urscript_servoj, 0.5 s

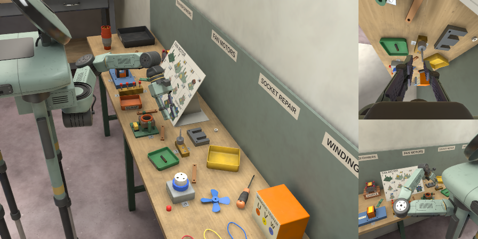R joints -80 91 65 129 58 72 24, 597 -45 141, 17 -61 -77, 97 25 2, 24. Torso joints 619. Base. Camera 186 -1276 1037, 28 76 -58, 95 -32 3
servoj([-1.4022, 1.5845, 1.1430, 2.2509, 1.0168, 1.2493, 0.4234])
rq_move(203)
set_torso([0.619])
set_base([0.000, 0.000, 0.0000])

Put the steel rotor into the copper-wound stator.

servoj([-1.3198, 1.6150, 1.1904, 2.2711, 1.1187, 1.0602, 0.2281])
